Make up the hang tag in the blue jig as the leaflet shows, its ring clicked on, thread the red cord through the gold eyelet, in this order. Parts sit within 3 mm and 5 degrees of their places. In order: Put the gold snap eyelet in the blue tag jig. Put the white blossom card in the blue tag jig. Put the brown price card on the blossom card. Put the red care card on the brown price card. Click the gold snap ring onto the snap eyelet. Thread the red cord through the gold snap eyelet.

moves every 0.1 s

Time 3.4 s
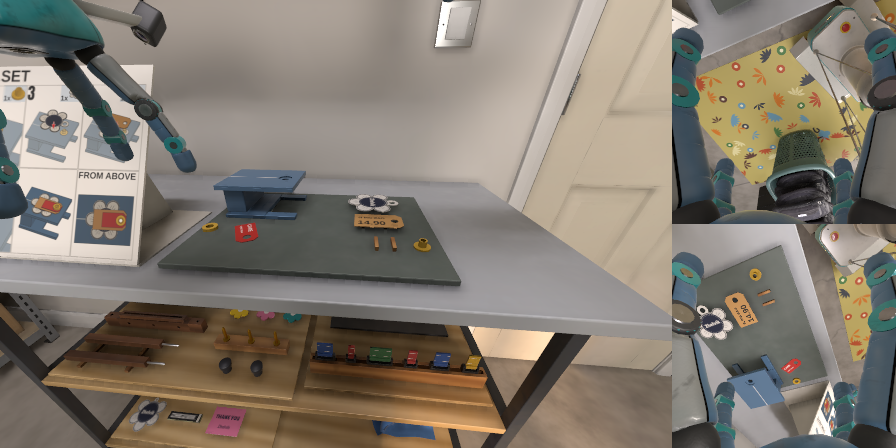C527 R532476310500600500405500468126t500427623i572500623m500572623r428500623e602437302 L447512296499600500595501531126t500573623i573500623m500427623r427500623e385468260 E481528

R500501499 L500501499
L496496495
L489490489
L480481482
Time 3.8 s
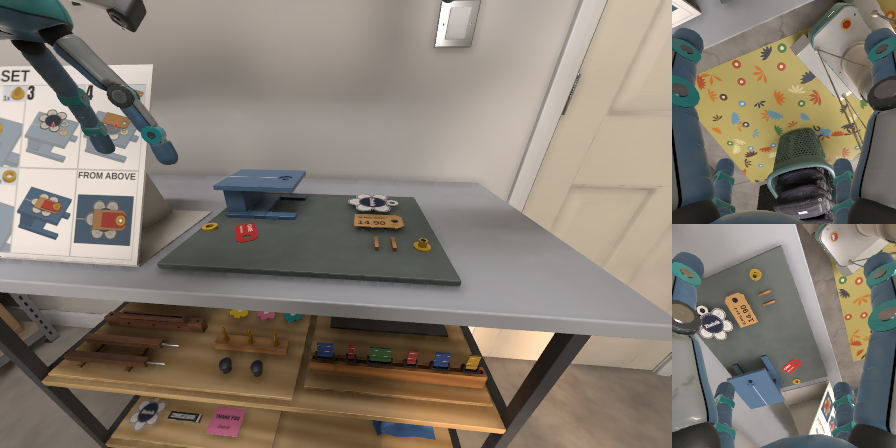C527 R532476310500600499405500468126t500427623i572500623m500572623r428500623e602437302 L444509293500600500595501531126t500573623i573500623m500427623r427500623e383467258 E481528

L472474476
L468470472
L467470471
L467470471
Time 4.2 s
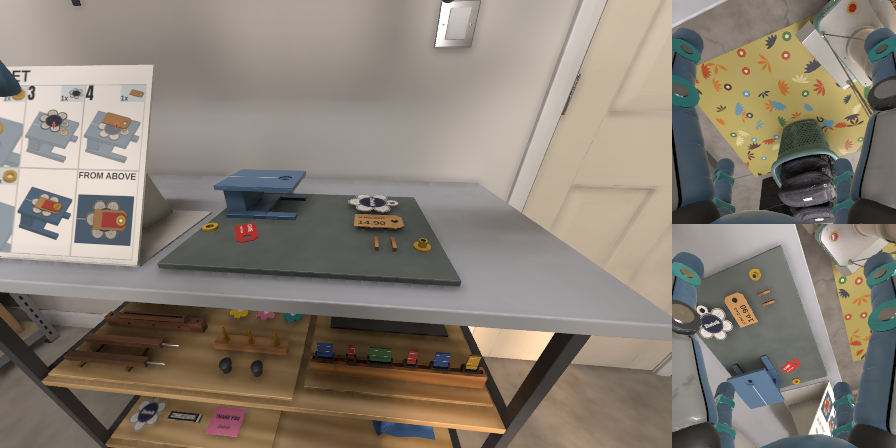C527 R532476310500600499405500468126t500427623i572500623m500572623r428500623e602437302 L430496282499600500595501531126t500573623i573500623m500427623r427500623e372460245 E481528

L467469471e479476458
L468470472e483472455
L468470471500500500500
L473475475
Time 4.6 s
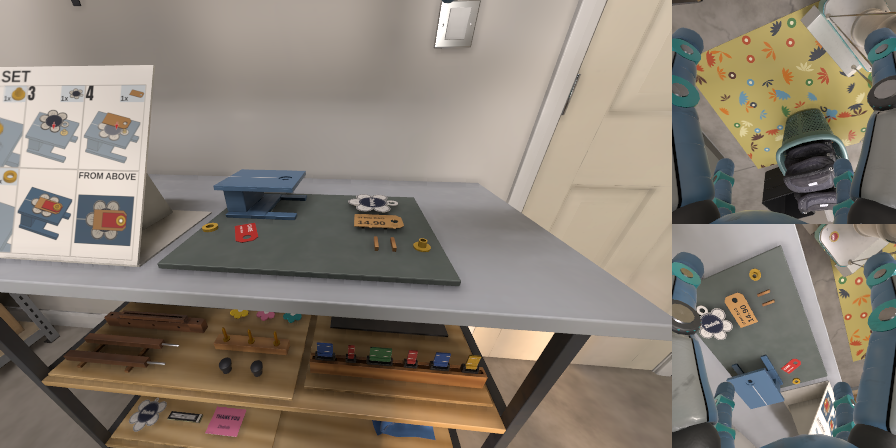C527 R532476310500600499405500468126t500427623i572500623m500572623r428500623e602437302 L415483270499600500595501531126t500573623i573500623m500427623r427500623e364450226 E481528

L479481482
L488489490
L496496496
hold
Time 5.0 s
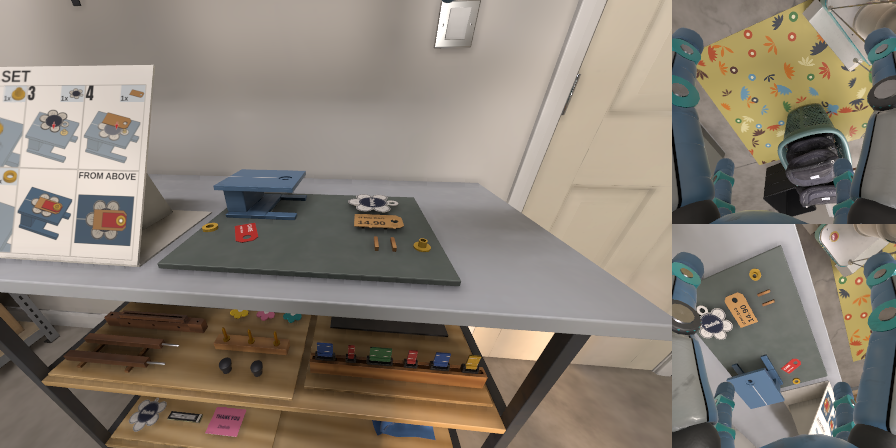C527 R532476310500600499405500468126t500427623i572500623m500572623r428500623e602437302 L411478266499600500595501531126t500573623i573500623m500427623r427500623e362449218 E481528

hold
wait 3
L500502499
hold
hold
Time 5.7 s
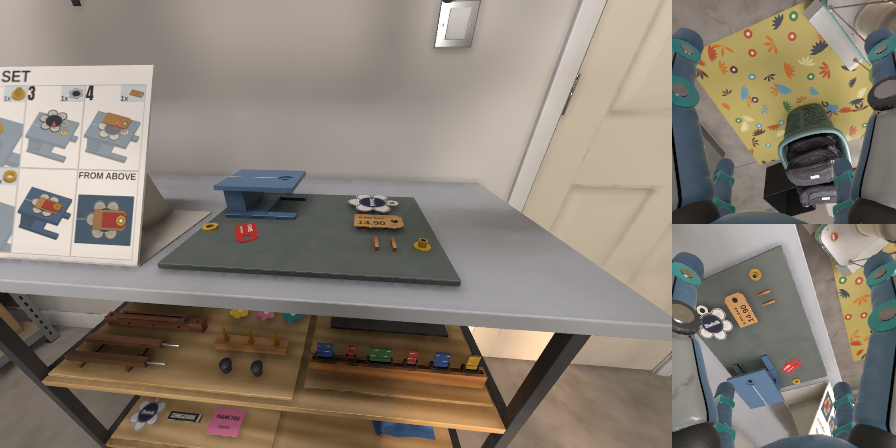C527 R532476310500600499405500468126t500427623i572500623m500572623r428500623e602437302 L411479266499600500595501531126t500573623i573500623m500427623r427500623e362449218 E481528

hold
B500500502
B500500508
B500500517
B500500526
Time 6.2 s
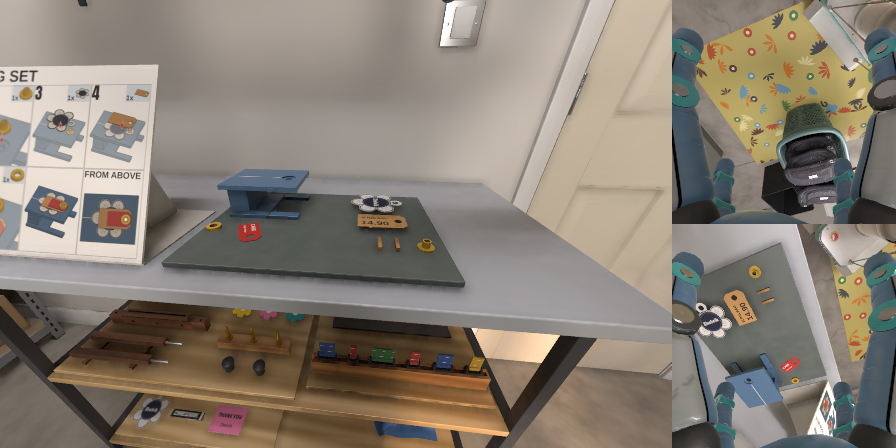C528 R532476310500600499405500468126t500427623i572500623m500572623r428500623e602437301 L411479266499600500595501531126t500573623i573500623m500427623r427500623e362449218 E481528

B500501533
L500501498 B500502539
B500503546
R499501500 B500505553
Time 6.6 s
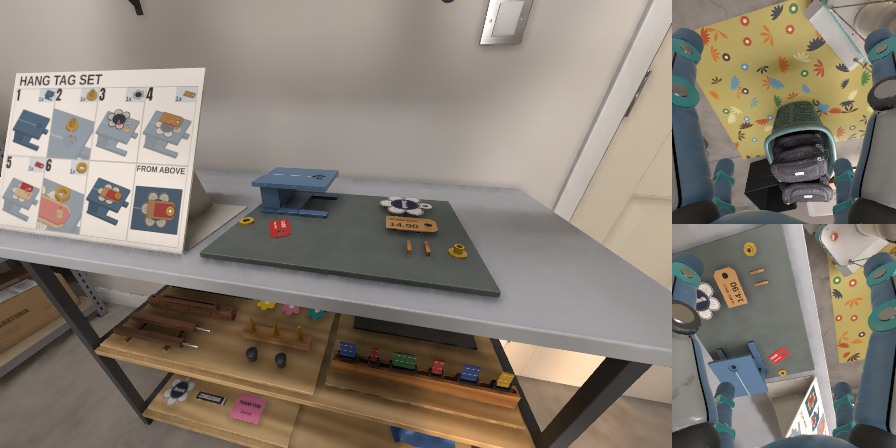C527 R532476310500600499405500468126t500427623i572500623m500572623r428500623e602437302 L411479266499600500595501531126t500573623i573500623m500427623r427500623e362449218 E481528

B500506559
B500508563
B500510568
R500501500 L500501499 B501512573
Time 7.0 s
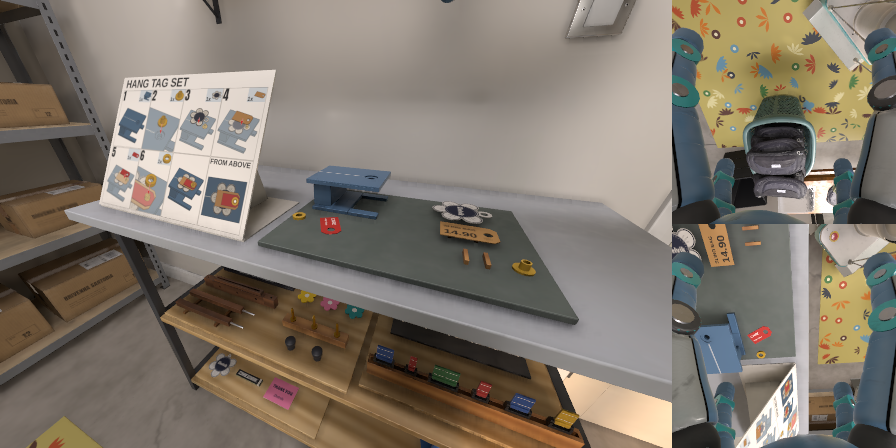C527 R532476310500600499405500468126t500427623i572500623m500572623r428500623e602437302 L411479266499600500595501531126t500573623i573500623m500427623r427500623e362449218 E481528

B502514576
B501516575
B501518574
R501500497 B502521576
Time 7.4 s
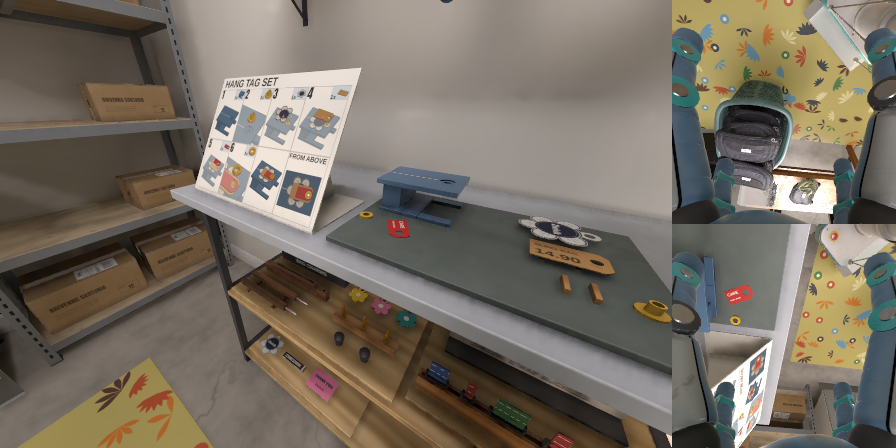C528 R532477310500600499405499468126t500427623i572500623m500572623r428500623e602437299 L411479265499600499595501531126t500573623i573500623m500427623r427500623e362448215 E481528

B505524574
L493500483 B504525569
B498523582
B495522604
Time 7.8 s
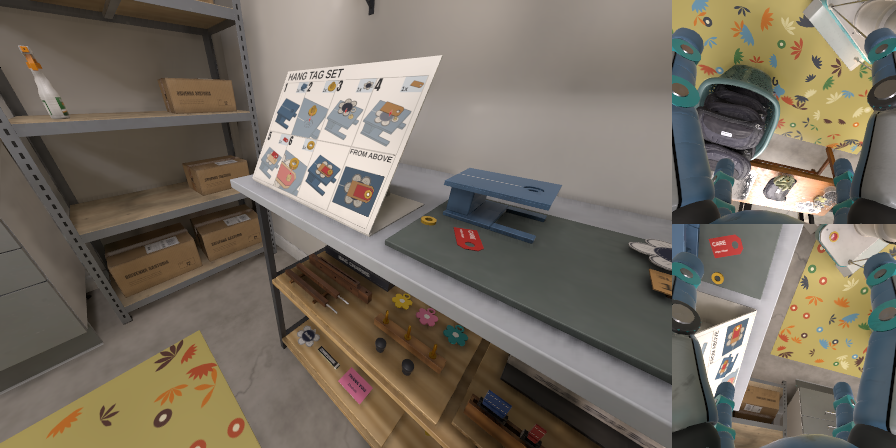C529 R532475305500600500405500468126t500427623i572500623m500572623r428500623e602434295 L410478260499600500595501531126t500573623i573500623m500427623r427500623e360447207 E481528

L499500499500500499500 B495523609
B494520595
B495520590
B506526588
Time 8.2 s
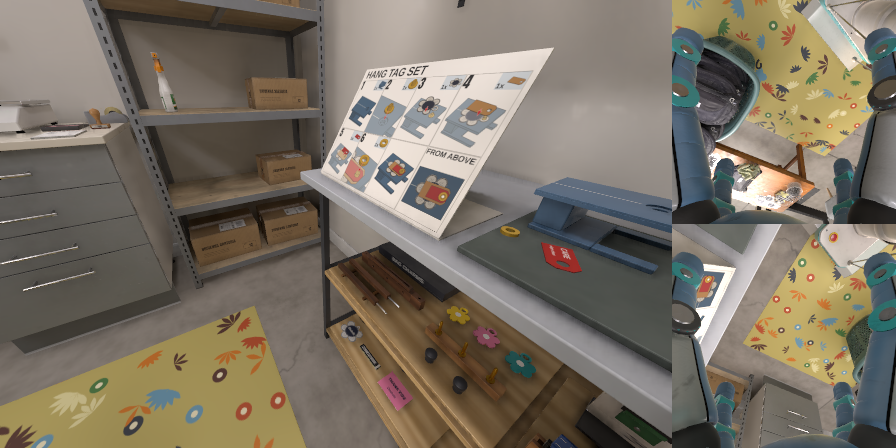C529 R532476305500600499405499468126t500427623i572500623m500572623r428500623e601434295 L411478260499600499595501531126t500573623i573500623m500427623r427500623e359447206 E481528

B514531579
L484513527 B500526548
L509503517 B498523526
R513500495 B497524525
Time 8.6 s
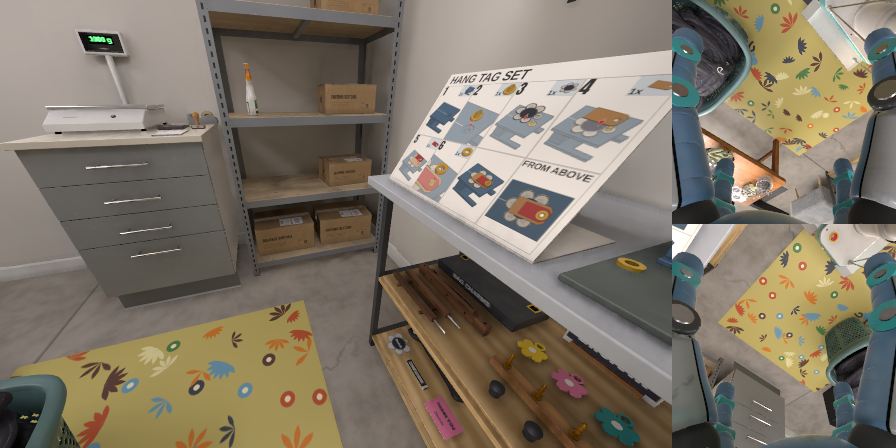C528 R532477309500600498405499468126t500427623i572500623m500572623r428500623e600436298 L411478265499600499595501531126t500573623i573500623m500427623r427500623e360448212 E482528

B496525525
B496526526
L498504513 B497526527
B500527520
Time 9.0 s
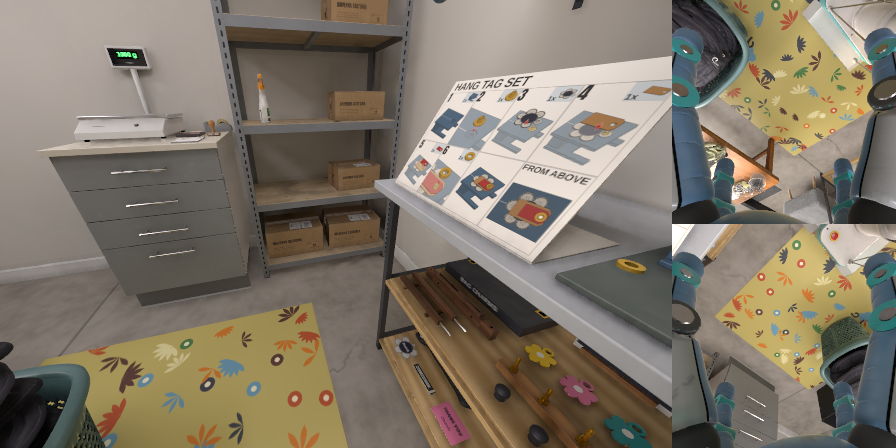C527 R530476311499600500405499468126t500427623i572500623m500572623r428500623e596437305 L409478266499600500595501531126t500573623i573500623m500427623r427500623e358450218 E481528

R493500502 B506527513
B517528505
B529529490
L505499499 B542529479
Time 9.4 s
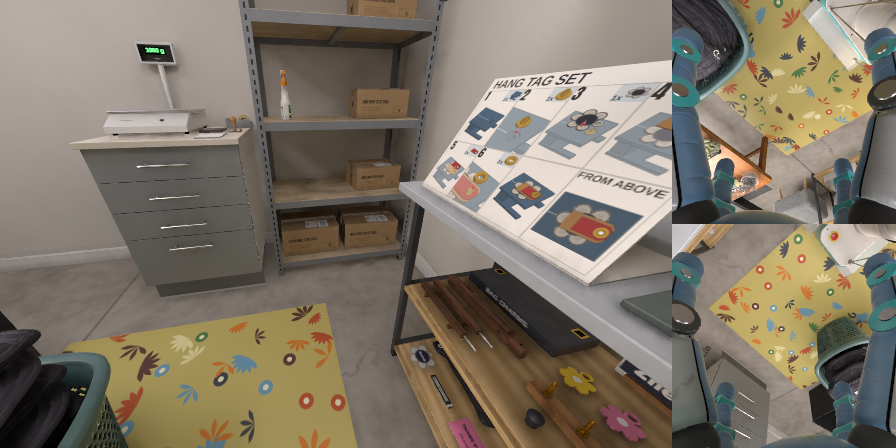C527 R532476310500600500405500468126t500427623i572500623m500572623r428500623e600437303 L410479266500600500595500531126t500573623i573500623m500427623r427500623e361449218 E482528

B552528479
B560527478
B564526478
R493504509 L493506510 B566525478
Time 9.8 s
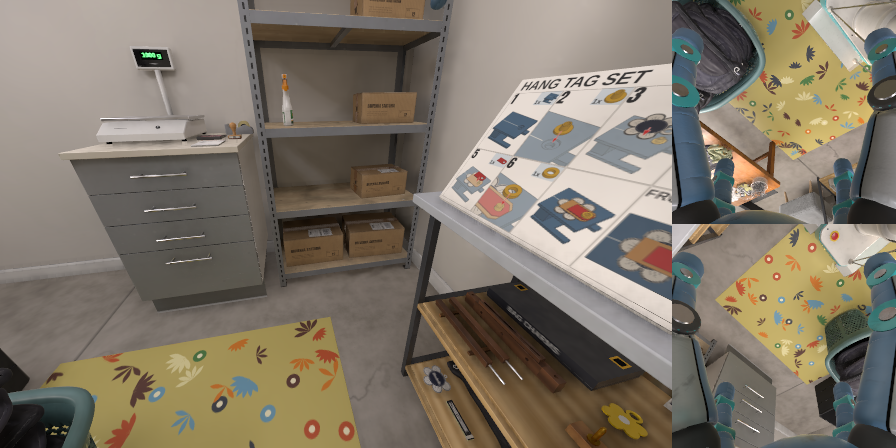C527 R531477312500600499405500468126t500427623i572500623m500572623r428500623e598438305 L409479268500600500595500531126t500573623i573500623m500427623r427500623e360450221 E481528

B565524479
B560523478
B553522476
B544522475
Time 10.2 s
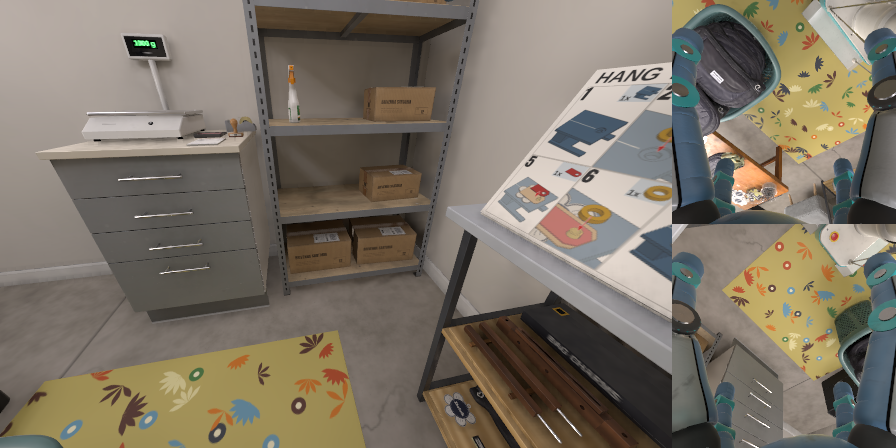C527 R532476310499600500405499468126t500427623i572500623m500572623r428500623e602437302 L411478266499600500595501531126t500573623i573500623m500427623r427500623e361449219 E481528

B533521475
R501501500 B522521475
B510521474
B504521471
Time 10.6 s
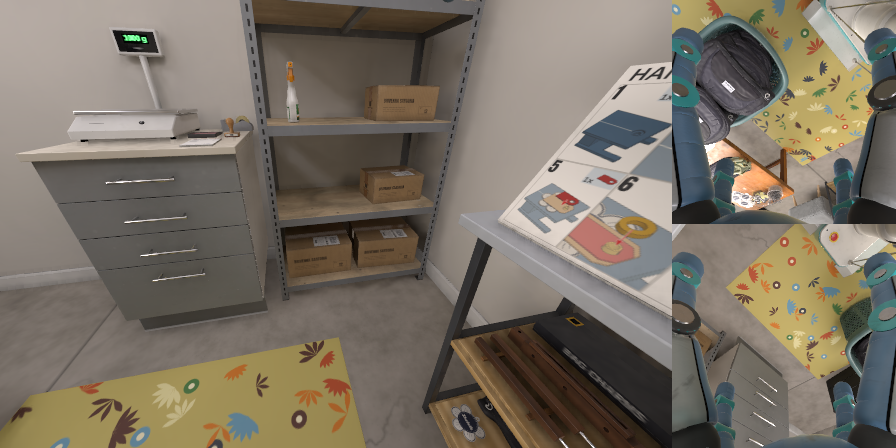C528 R532476310500600499405500468126t500427623i572500623m500572623r428500623e602437301 L411479266500600500595500531126t500573623i573500623m500427623r427500623e362449218 E482528

B502519481
B503519478
B503518472
B503517463
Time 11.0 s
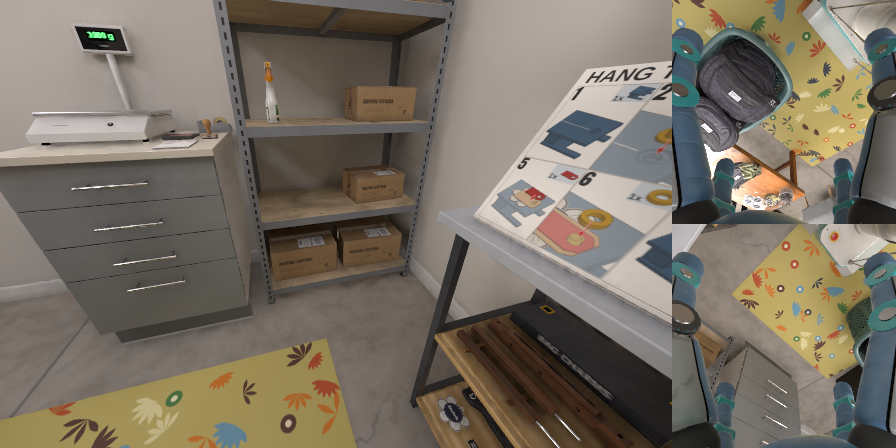C527 R532476310500600499405500468126t500427623i572500623m500572623r428500623e602437302 L411479266500600500595500531126t500573623i573500623m500427623r427500623e362449218 E482528

L502500499 B504516459
B505515452
R500502501 L500502501500501500500 B505514441
L501501500 B505513435
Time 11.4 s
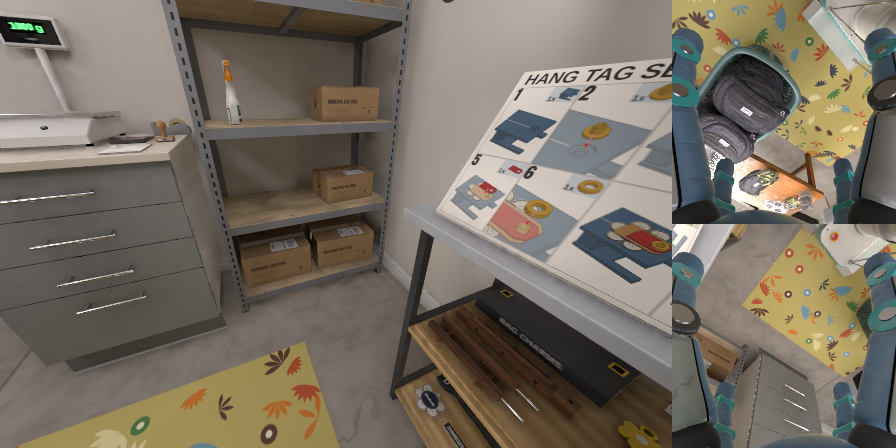C527 R532476310500600499405500468126t500427623i572500623m500572623r428500623e602437302 L411479266500600500595500531126t500573623i573500623m500427623r427500623e362449218 E482528

B505510432
B505508428
R500501500 B505507422
B506505419
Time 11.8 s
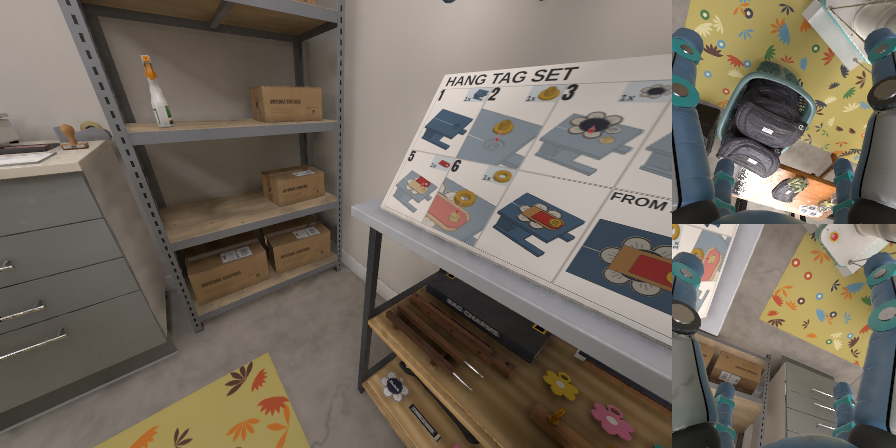C527 R533476310500600499405500468126t500427623i572500623m500572623r428500623e602437302 L411479266500600500595500530126t500573623i573500623m500427623r427500623e362449218 E481528

R501500499 B506502418
B506500415
L501501500 B507497414
B507494415
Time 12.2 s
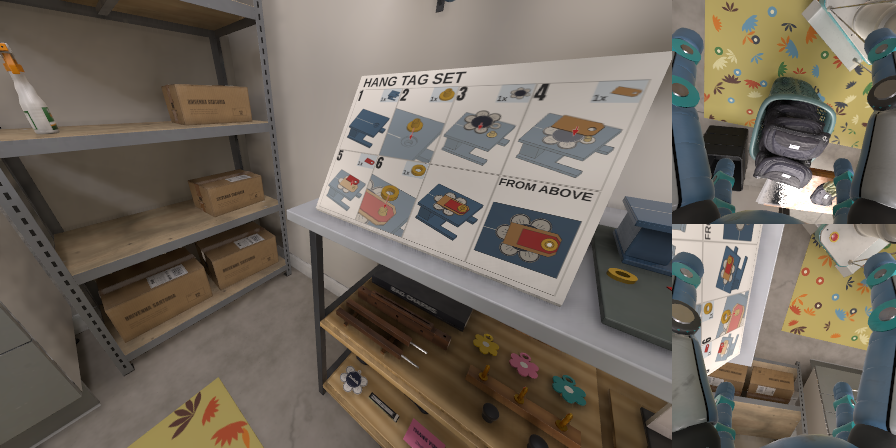C527 R533476310500600500405500468126t500427623i572500623m500572623r428500623e603437302 L411479266500600500595500530126t500573623i573500623m500427623r427500623e362449219 E481528

B507492418
B508489420
R501501500 B508486425
B507484432
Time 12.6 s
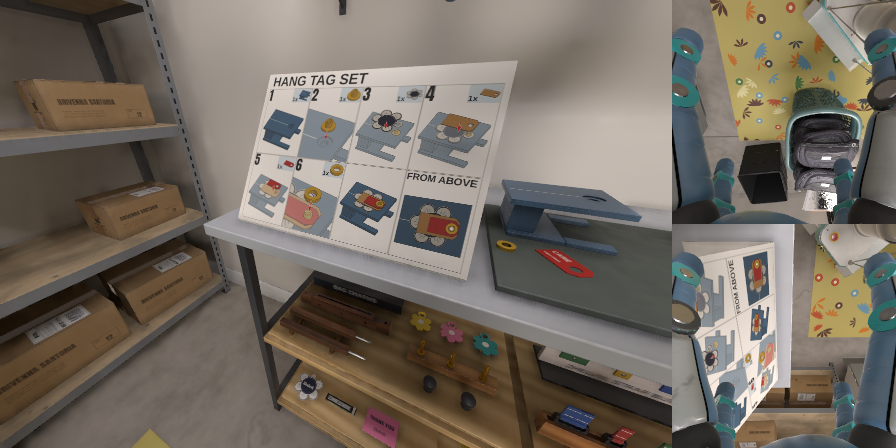C527 R533476310500600499405500468126t500427623i572500623m500572623r428500623e603437301 L411479266500600500595500530126t500573623i573500623m500427623r427500623e362449219 E481528

B506481437
B506478440
B506476444
B506474449
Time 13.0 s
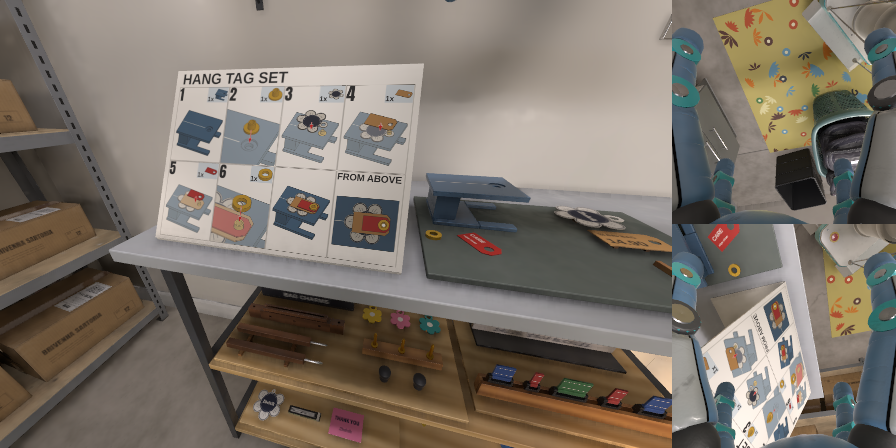C527 R533476310500600500405500468126t500427623i572500623m500572623r428500623e603437302 L411479266500600500595500530126t500573623i573500623m500427623r427500623e362449219 E481528

B506472458
B504470465
R499501500 L500501499 B503468471
B502466471
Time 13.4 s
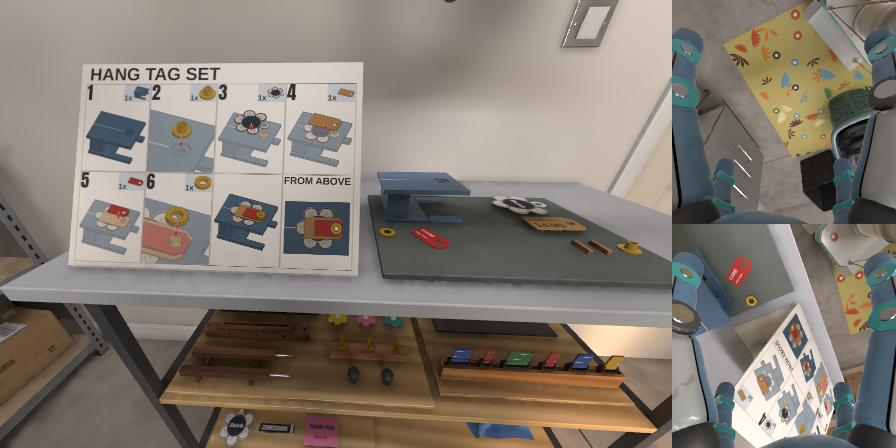C527 R533476310500600499405500468126t500427623i572500623m500572623r428500623e603437302 L411479266500600500595500530126t500573623i573500623m500427623r427500623e362449219 E481528

R501501500 B501465480
B500463485
B500462487
B499461493
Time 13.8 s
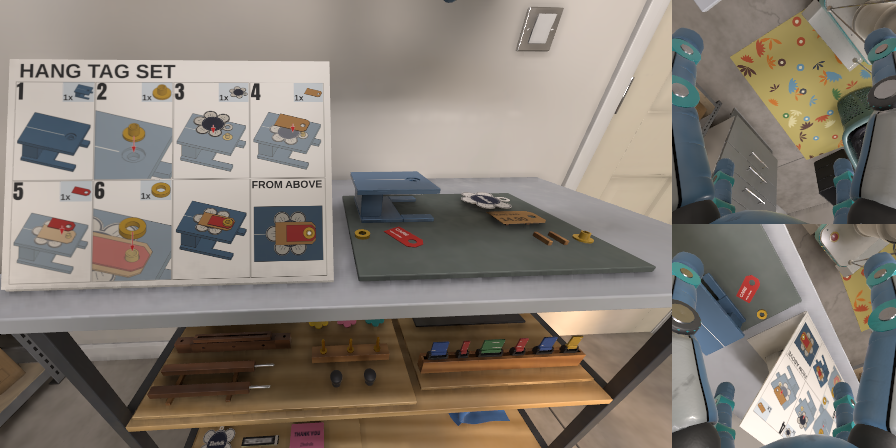C527 R533476310500600499405500468126t500427623i572500623m500572623r428500623e603437302 L411479266500600500595500530126t500573623i573500623m500427623r427500623e362449219 E481528

B497460502
L499501498500499500500
L500500497
hold
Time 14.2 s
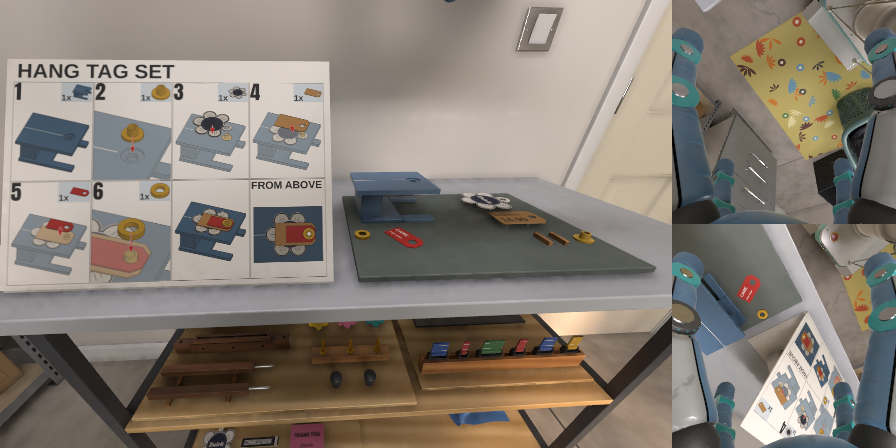C527 R533476310500600500405500468126t500427623i572500623m500572623r428500623e603437302 L411479266500600500595500531126t500573623i573500623m500427623r427500623e362449219 E481528

hold
hold
hold
hold
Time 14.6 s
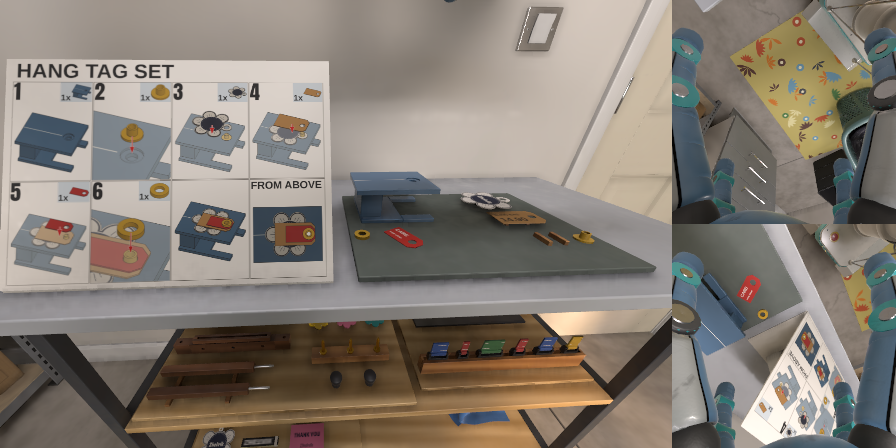C527 R533476310500600499405500468126t500427623i572500623m500572623r428500623e603437302 L411479266500600500595501531126t500573623i573500623m500427623r427500623e362449219 E481528

hold
hold
R500501499
B500500501 E495497
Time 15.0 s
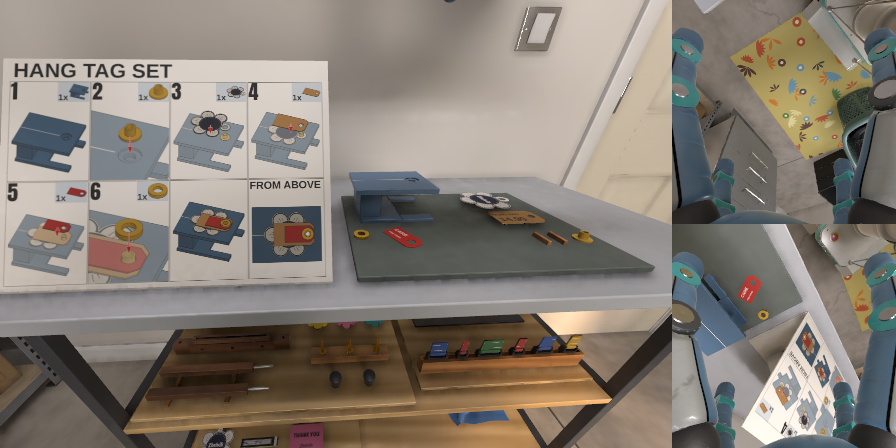C527 R533476310500600499405500468126t500427623i572500623m500572623r428500623e603437301 L411479266500600500595501531126t500573623i573500623m500427623r427500623e362449218 E481528

E474486
E444470
R503500498 L502501500 E417455
E408450
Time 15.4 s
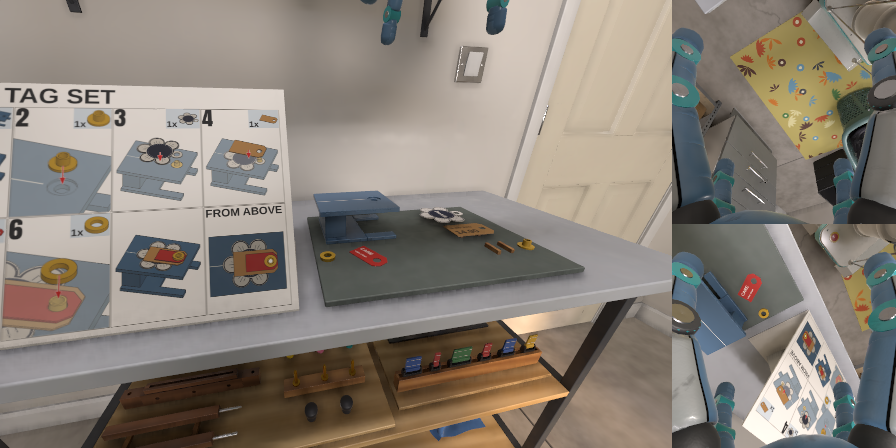C522 R517479315500600499413500451126t500427623i572500623m500572623r428500623e587440319 L406481249500600499588501548126t500573623i573500623m500427623r427500623e366451193 E471522

E420457
R498502501 E450473
L500501500
hold
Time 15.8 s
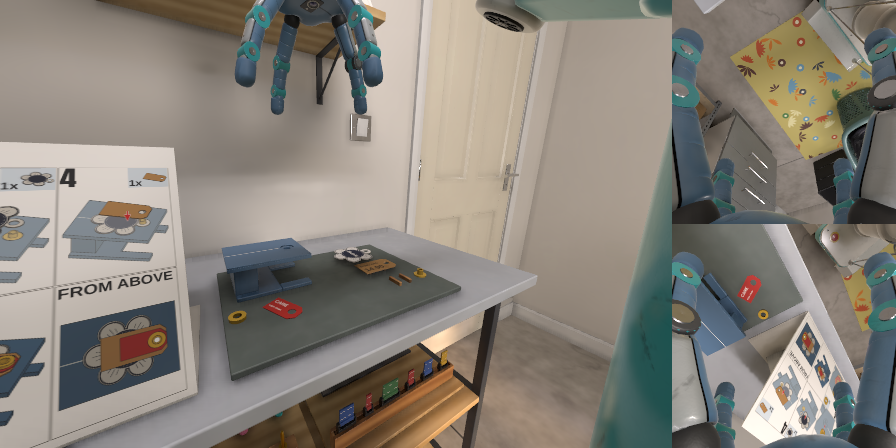C513 R492482317500600499430500429126t500427623i572500623m500572623r428500623e559443340 L403485224500600499571501570126t500573623i573500623m500427623r427500623e380455159 E455513

hold
hold
L500501499
hold
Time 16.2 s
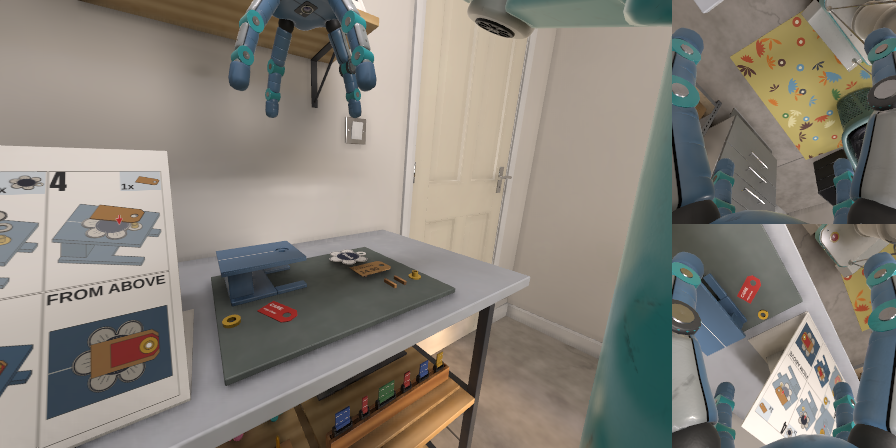C513 R491482317500600499430500428126t500427623i572500623m500572623r428500623e558443341 L403485223500600499571501571126t500573623i573500623m500427623r427500623e381455158 E454513

R502502500500499500500t500505500i495500500m500495500r505500500
R507509506500495500500t500512500i488500500m500488500r512500500
R514518514500490500500
R522526522500484500500t500510499i490500499m500490499r510500499
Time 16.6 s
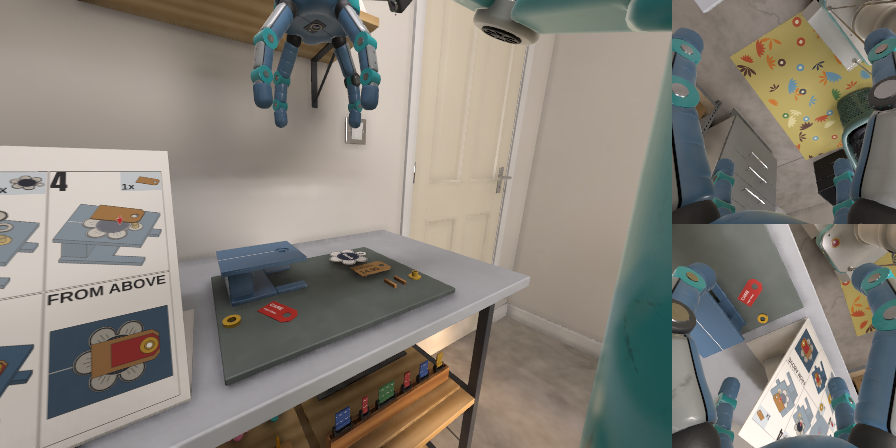C513 R494486320500600499436500423112t500437624i562500624m500562624r438500624e562446342 L403485223500600499571500571126t500573623i573500623m500427623r427500623e381455158 E454513

R527532527500480500500t500507500i490500500m500490500r510500500
R529535529500479500500t500506500i489500500m500489500r511500500
R528535529500479500500t500505500i488500500m500488500r512500500
R529535530501478500500t500506500i489500500m500489500r511500500
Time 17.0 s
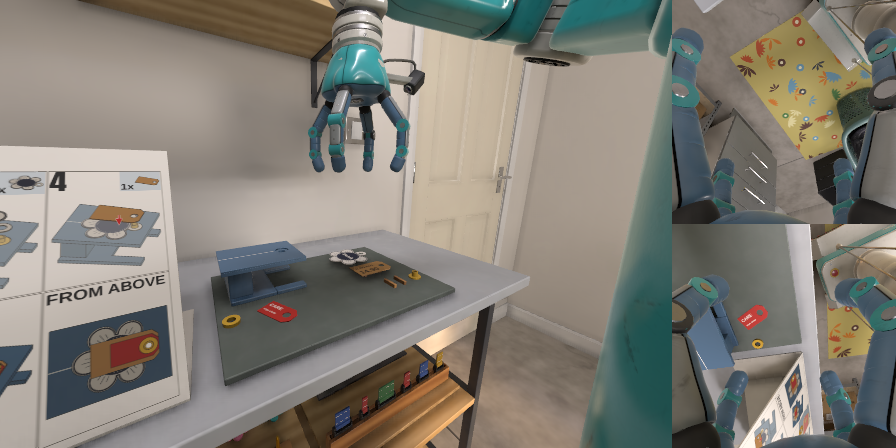C513 R506500333500600499463499407092t500445623i551500623m500551623r449500623e577454341 L403485223500600499571500571126t500573623i573500623m500427623r427500623e381455158 E454513

R529535529501478500500t500507500i489500500m500489500r511500500
R528535529500479500500t500508500i488500500m500488500r512500500
R528535530500479500500t500508500i488500500m500488500r512500500
R529535530501478500500t500508500i488500500m500488500r512500500
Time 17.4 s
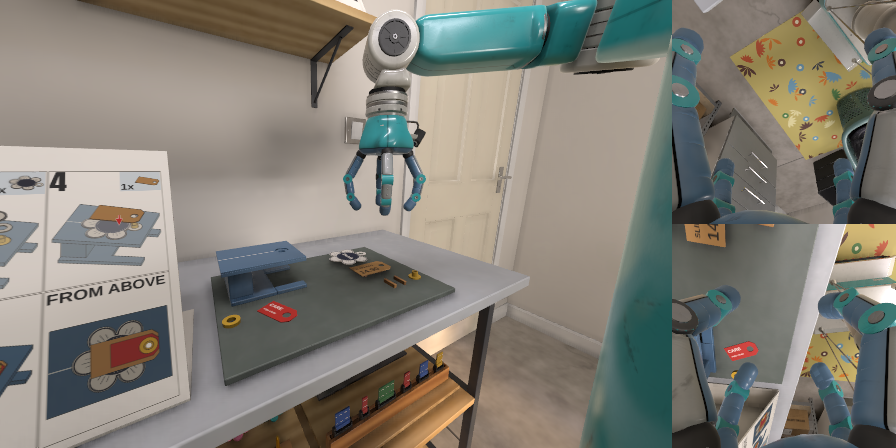C513 R519515346501600499494499400071t500454623i538500623m500538623r462500623e590458336 L403485223500600499571500571126t500573623i573500623m500427623r427500623e381455158 E454513

R529535529501478501500t500510500i488500500m500488500r512500500
R528535528500478501500t500512500i487500500m500487500r513500500
R528535528500478500500t500512500i494500500m500494500r506500500
R528535529501479500500t500512500i494500500m500494500r506500500
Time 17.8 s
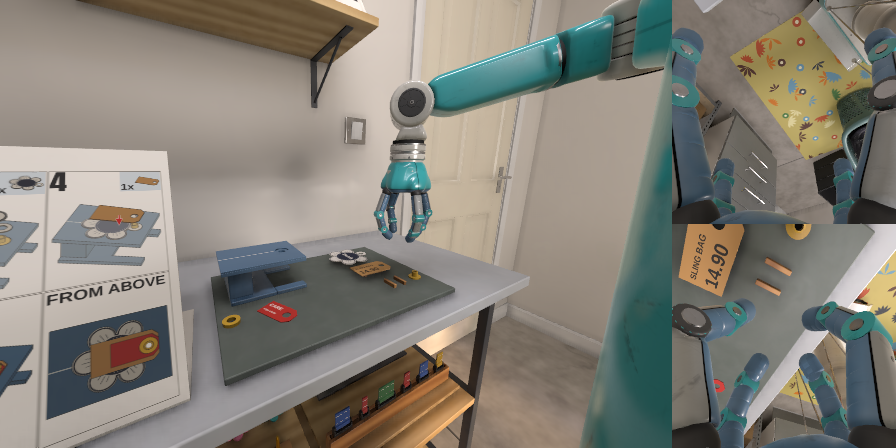C513 R532531358500600499527499404045t500467623i525500624m500525624r475500624e596460333 L403485223500600499571500571126t500573623i573500623m500427623r427500623e381455158 E454513

R527533528501480500500i498500499m500498499r502500499
R521526522501484500500t500509496i483500493m500483493r517500493
R514518514500489500500t500504500i498500500m500498500r502500500
R507509506500494500500t500508497i490500496m500490496r510500496
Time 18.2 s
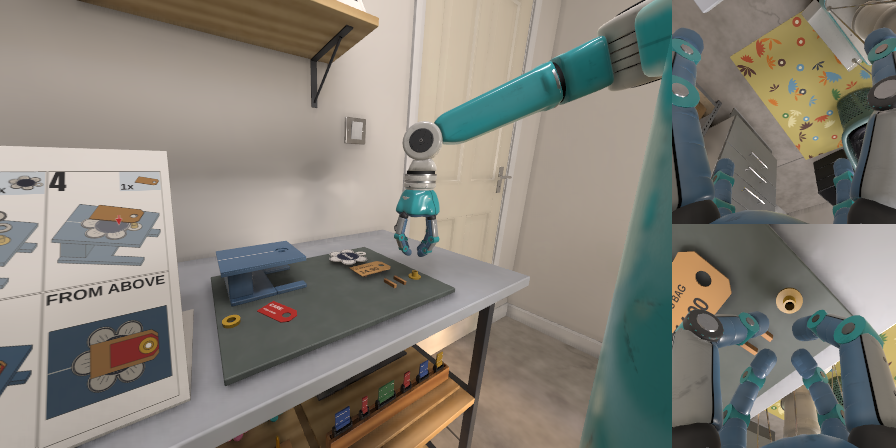C513 R541542368500600500549500413025t500477621i516500620m500516620r484500620e597462333 L403485223500600499571501571126t500573623i573500623m500427623r427500623e381455158 E454513

Rt500516493i481500489m500481489r519500489
Rt500501500i501500500m500501500r499500500
Rt500495503i510500504m500510504r490500504
hold
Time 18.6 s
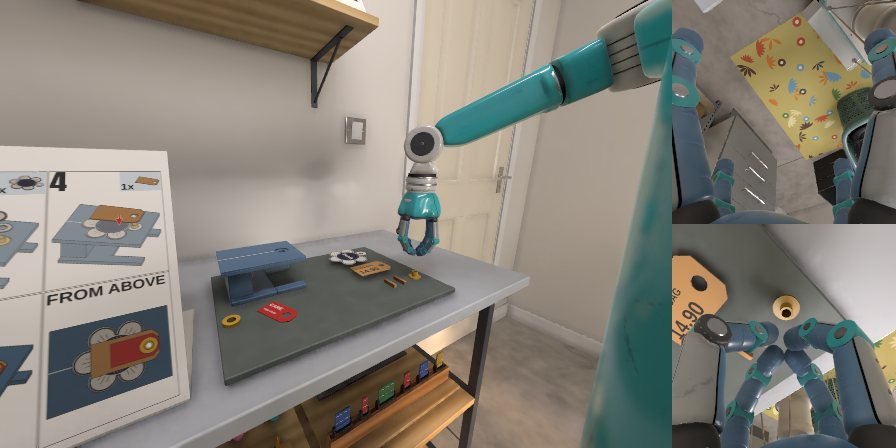C513 R542542369500600500551500414017t500483621i512500619m500513619r488500619e597462333 L403485223500600499571501571126t500573623i573500623m500427623r427500623e381455158 E454513

Ri509500504
hold
R500501499
hold
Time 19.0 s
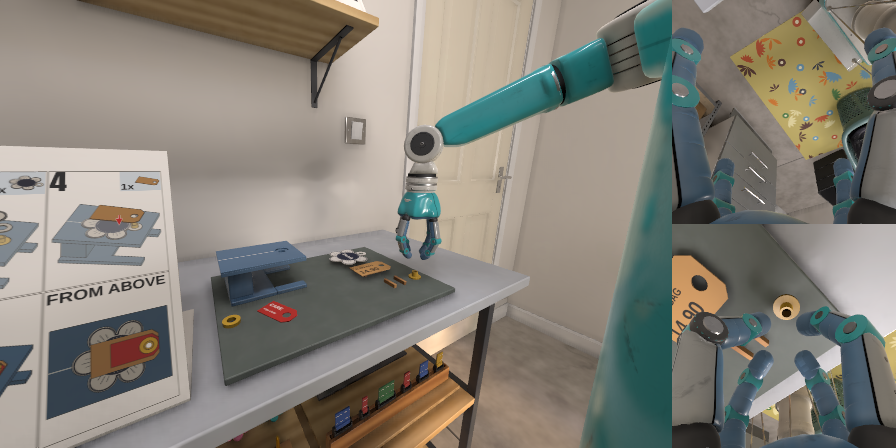C513 R542542369500600500551500414030t500478623i521500623m500521623r479500623e597462333 L403485223500600499571501571126t500573623i573500623m500427623r427500623e381455158 E454513

hold
R502511500
R503520501
R503523501e496504504
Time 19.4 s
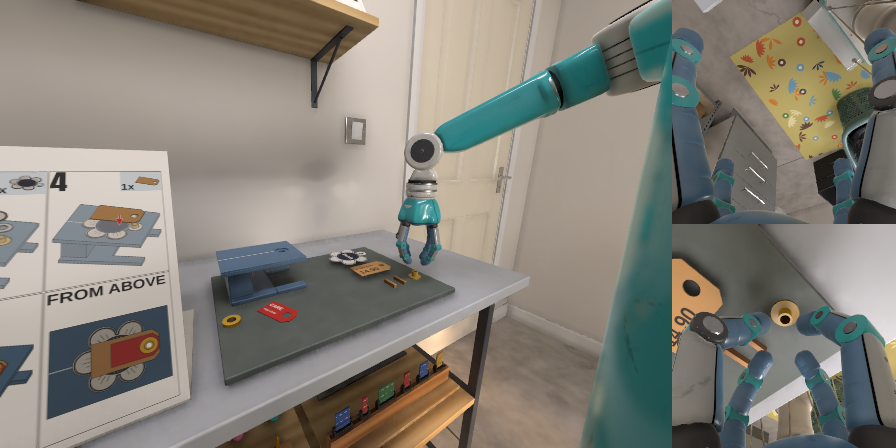C513 R542547369500600500551500414030t500478623i521500623m500521623r479500623e596463334 L403485223500600499571501571126t500573623i573500623m500427623r427500623e381455158 E454513

R502521501e495502504
R500516500
R500511499
R501506499
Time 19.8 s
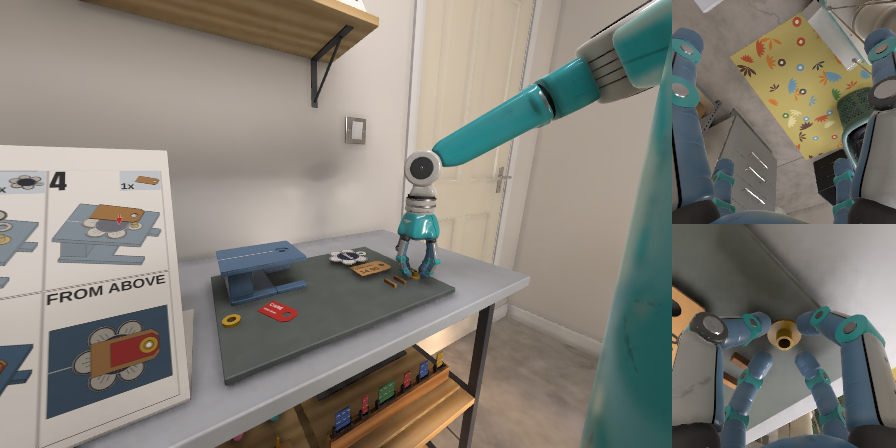C513 R542553369500600500551500414030t500478623i521500623m500521623r479500623e594464335 L403485223500600499571501571126t500573623i573500623m500427623r427500623e381455158 E454513

hold
hold
Rt500505500i495500500m500496500r504500500
hold
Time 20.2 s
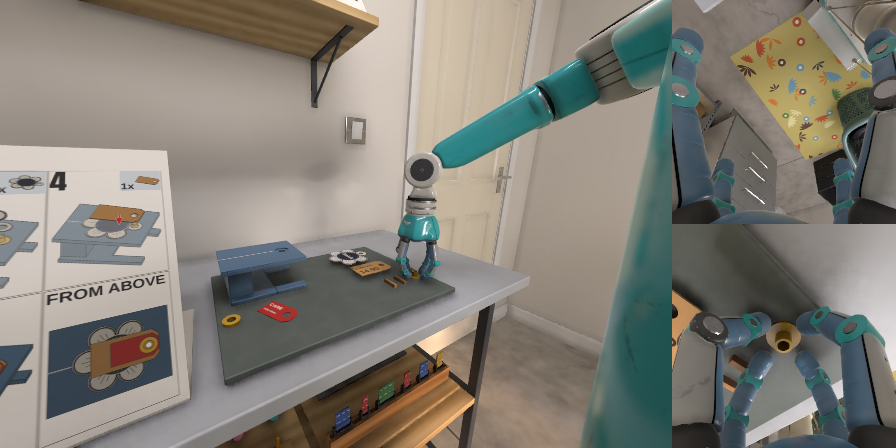C513 R542554369500600500551500414029t500479623i521500623m500521623r479500623e594465335 L403485223500600499571501571126t500573623i573500623m500427623r427500623e381455158 E454513

Ri495500500
Rt500505500i494500500m500496500r504500500
Rt500505500i495500500m500496500r504500500
Ri494500499m500496500r504500500
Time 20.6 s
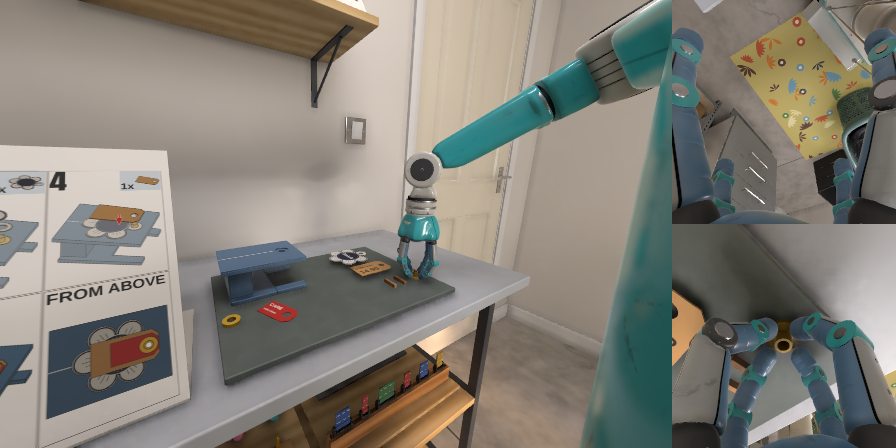C513 R542554369500600500551500414018t500485623i514500624m500516623r484500623e594465335 L403485223500600499571501571126t500573623i573500623m500427623r427500623e381455158 E454513

Rt500505500i494500499m500496500r504500500
Rt500505500i496500500m500496500r502500500
Rt500501500i499500499m500496500r499500500
Rt500499499m500495500
